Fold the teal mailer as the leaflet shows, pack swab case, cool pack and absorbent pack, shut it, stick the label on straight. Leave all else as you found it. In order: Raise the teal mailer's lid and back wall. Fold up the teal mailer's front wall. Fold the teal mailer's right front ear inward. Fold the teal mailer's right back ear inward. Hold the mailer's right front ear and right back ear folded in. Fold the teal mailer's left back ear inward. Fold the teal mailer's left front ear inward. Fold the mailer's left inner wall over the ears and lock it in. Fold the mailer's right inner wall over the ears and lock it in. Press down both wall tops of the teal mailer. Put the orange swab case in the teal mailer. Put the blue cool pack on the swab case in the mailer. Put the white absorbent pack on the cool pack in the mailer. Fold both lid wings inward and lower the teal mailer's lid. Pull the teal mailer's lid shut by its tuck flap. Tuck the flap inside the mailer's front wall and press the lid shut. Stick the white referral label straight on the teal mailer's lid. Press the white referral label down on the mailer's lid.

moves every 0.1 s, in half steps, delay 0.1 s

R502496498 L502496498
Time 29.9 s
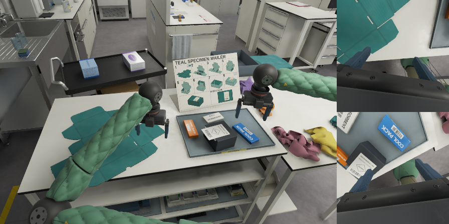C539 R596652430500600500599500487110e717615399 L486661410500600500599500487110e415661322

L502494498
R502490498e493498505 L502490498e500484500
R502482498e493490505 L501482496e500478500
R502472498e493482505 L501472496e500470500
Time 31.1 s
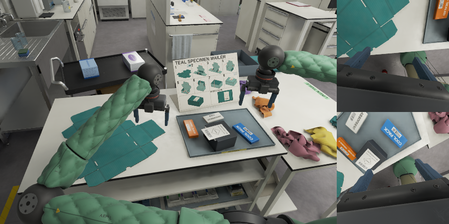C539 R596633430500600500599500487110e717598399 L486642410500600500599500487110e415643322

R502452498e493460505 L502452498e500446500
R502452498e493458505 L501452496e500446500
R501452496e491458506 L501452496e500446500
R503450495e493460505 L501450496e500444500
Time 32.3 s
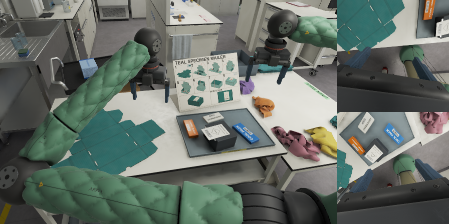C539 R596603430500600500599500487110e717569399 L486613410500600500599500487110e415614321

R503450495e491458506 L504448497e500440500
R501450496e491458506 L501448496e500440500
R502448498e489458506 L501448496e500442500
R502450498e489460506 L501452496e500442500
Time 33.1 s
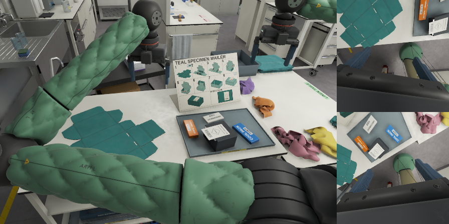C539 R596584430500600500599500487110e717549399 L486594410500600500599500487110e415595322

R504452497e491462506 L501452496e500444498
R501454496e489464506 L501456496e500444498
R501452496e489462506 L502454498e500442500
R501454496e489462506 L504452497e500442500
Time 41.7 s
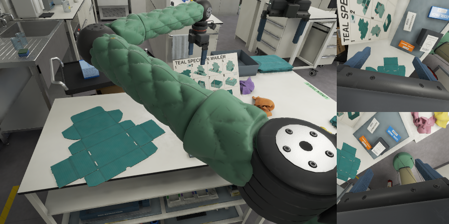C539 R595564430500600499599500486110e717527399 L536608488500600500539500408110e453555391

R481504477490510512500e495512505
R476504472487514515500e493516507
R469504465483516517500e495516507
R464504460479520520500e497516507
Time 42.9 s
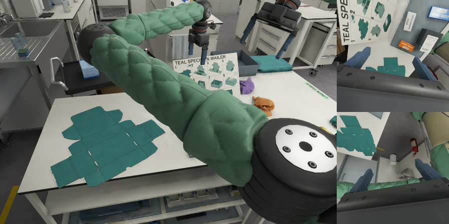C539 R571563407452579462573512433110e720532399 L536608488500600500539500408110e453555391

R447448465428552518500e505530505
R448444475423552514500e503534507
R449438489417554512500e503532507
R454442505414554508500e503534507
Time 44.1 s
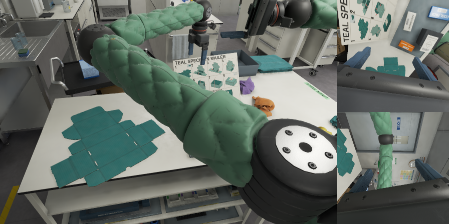C539 R543542418400503492499401483110e722539400 L536608488500600500539500408110e453556391

R504540595418556499500
R516550597417558501500
R529560598417560501500
R540570592417562501500e485510509
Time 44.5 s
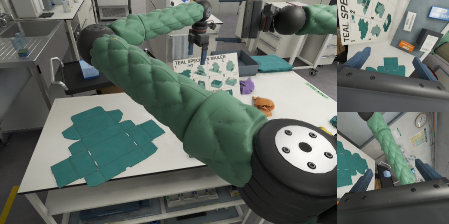C539 R543550437404509527503409541110e720540401 L536608488500600500539500408110e453556391

R550576584421562503500e485504507
R558582570425562502500
R563586555427562502500
R566586538431562499500e485512509
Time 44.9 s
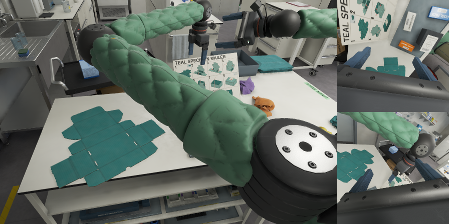C539 R552566455422532554532445577110e719542402 L536608488500600500539500408110e453556391

R568584524436558498500e485506507
R568580514440556497500
R569576501444554496500
R568568491448552494500
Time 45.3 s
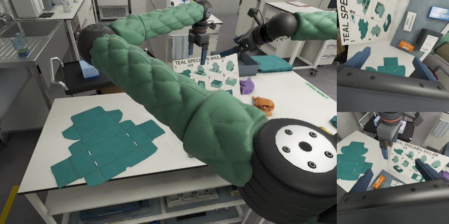C539 R566585462448560560565482574110e718544403 L536608488500600500539500408110e453556391

R566560483453550490500
R563552476457546490500
R558544473461542489500
R554536472466536490500
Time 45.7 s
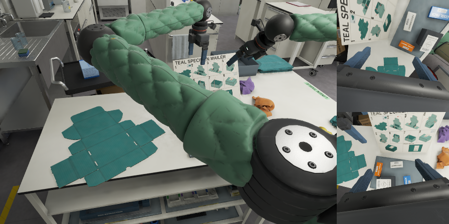C539 R579598459471582550587500549110e718545403 L536608488500600500539500408110e453556391

R547528471470532491500
R543522471474528491500
R536516475478524490500
R530512478482520491500
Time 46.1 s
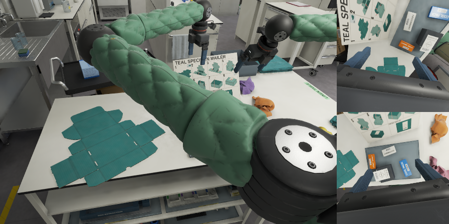C539 R589605454487593536596503527110e718546403 L536608488500600500539500408110e453556391

R523508481487516494500
R517506484491512496500
R512502490495506497500
R507498493498502498500
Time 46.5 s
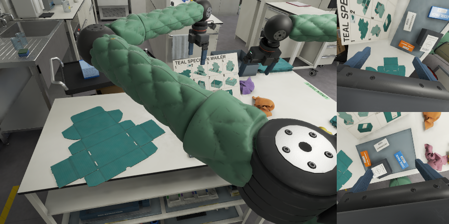C539 R594608451496596527599501514110e718546403 L536608488500600500539500408110e453556391

hold
hold
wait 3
R503494495
hold
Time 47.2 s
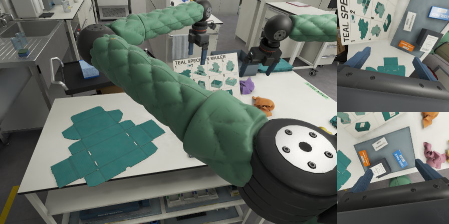C539 R594608450497597526599500513110e718546403 L536608488500600500539500408110e453556391

hold
hold
B500501501
B500505508
B500513521
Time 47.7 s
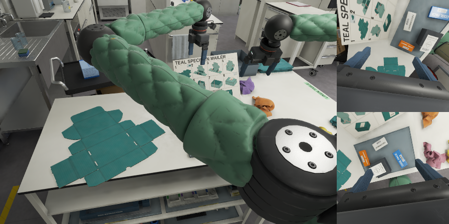C539 R594608450496597526599500514110e718546403 L536608488500600500539500408110e453556391

B499522535
B498531549
B497538560
B497542567
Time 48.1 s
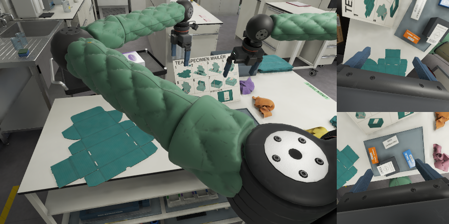C539 R571608449493597525597501523110e696546414 L509608481499600500547500412110e433556376

B496546574
B496547575
B496548577
B496544572
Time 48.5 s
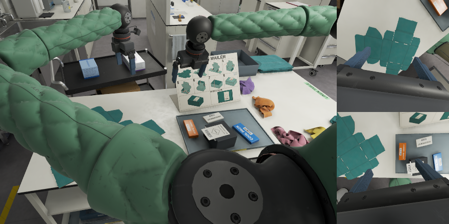C539 R515608438489597524591500542110e647546429 L448609457500600500564500423110e397556339

B497539563
B497534555
B498527543
B499517529
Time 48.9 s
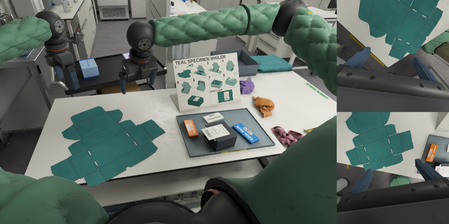C539 R469607418485597521581500558110e602546435 L400608425500600500577500436110e372555301

B500508514
hold
hold
hold
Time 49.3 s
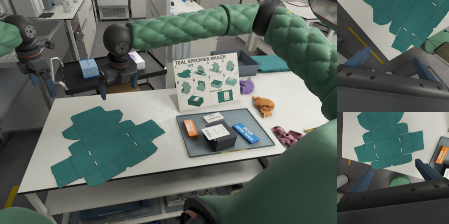C539 R457608411484597521578500562110e590546435 L388608414500600500580500440110e366555290

hold
hold
R488552488509500506477 L487538519500502500484 B500500500
R483606487517500513460 L480576545500502500467
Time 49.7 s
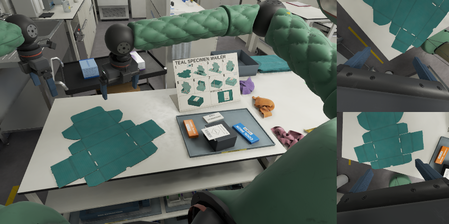C539 R457608411484597520578500562110e588546434 L388608414500600500580500440110e366556288

R479636488521500516460e470578504 L479600559500502500500e518540572
R477632488522500518460e459574498 L475598562500504500474
R478632482522500518460e454582494 L474598558500504502500
R477630478522500518460e456592492 L474594554502502502484e517534548
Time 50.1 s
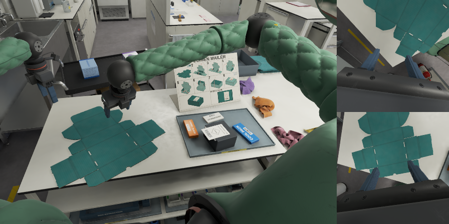C539 R452632409475591533579499562066e583558435 L382627425501600500579499439061e368562299

R475630476522500518471e453596489 L473592552502502502500e531550578
R475630476522500518480e450602483 L471596552500504500483e539560586
R479622484519500517500e460600481 L474600556e543566588
R482608493515500513495e466590480 L472594558502502502484e547558587
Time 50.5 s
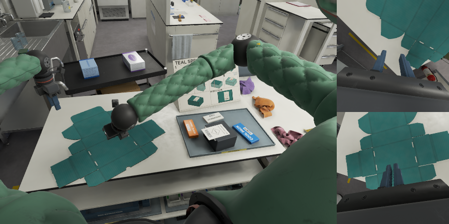C539 R447660405464581547579499562002e574577433 L376647436501600500578499437027e373571310

R488594502510500508500e474576481 L474596556500504502500e554562590
R491582504e478566482 L474596554500504502489e560568592
R493570507502500502500e483554485 L478588547e565568583
R494564509e485550485 L481582540502502502500e566566579
